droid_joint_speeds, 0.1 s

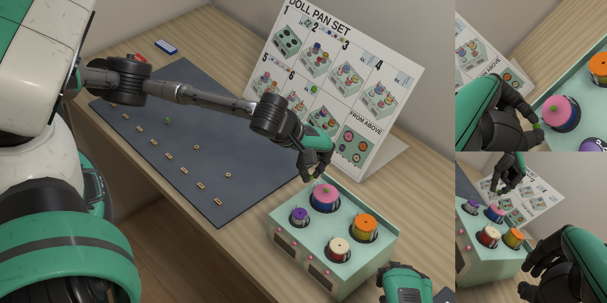R joints 23 22 -1 83 84 -74 -70, 538 -172 136, 21 46 -87, 36 79 50, 12, tips 15 33 124, 21 60 125, 4 61 125, -12 61 122, -28 63 109. L joints 48 32 -54 105 21 -87 62, 530 106 152, 0 -1 -100, -99 -17 0, 0, tips 15 -35 125, 16 -57 125, 7 -44 69, -10 -41 61, -21 -41 55. Torso joints 292. Base. Camera 99 -584 1029, 24 66 -71, 94 -34 0

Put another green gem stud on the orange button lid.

[0.00, 0.00, 0.00, 0.00, 0.00, 0.00, 0.00, 0.87, 0.000, 0.000, 0.000, 0.000, 0.000, 0.000, 0.000, 0.000, 0.000, 0.000, 0.000, 0.000, 0.000, 0.000, 0.000, 0.32, -0.64, -0.15, -0.76, 0.01, 0.27, -0.38, 1.00, 0.000, 0.000, 0.000, 0.000, 0.000, 0.000, 0.000, 0.000, 0.000, 0.000, 0.000, 0.000, 0.000, 0.000, 0.000, 0.000, 0.000, 0.000, 0.00]
